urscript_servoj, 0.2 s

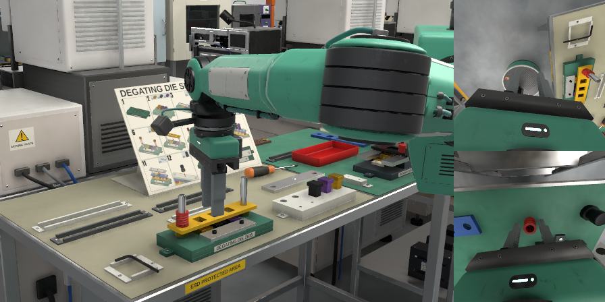R joints 97 130 -109 102 -97 77 -93, 148 -744 26, 0 0 -100, -92 38 0, 41. L joints 124 71 -123 124 -82 84 -93, 452 353 180, 0 0 -100, 61 -79 0, 35. Torso joints 614. Base. Camera 181 1216 522, 27 -93 -27, -96 -28 1
servoj([1.6883, 2.2647, -1.9060, 1.7875, -1.6988, 1.3512, -1.6281]) # right
rq_move(161) # right
servoj([2.1594, 1.2359, -2.1414, 2.1711, -1.4262, 1.4616, -1.6148]) # left
rq_move(173) # left
set_torso([0.614])
set_base([0.000, 0.000, 0.0000])

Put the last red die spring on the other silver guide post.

servoj([1.6903, 2.2695, -1.9053, 1.7879, -1.6945, 1.3477, -1.6334]) # right
rq_move(253) # right
set_base([0.000, 0.000, -0.0003])
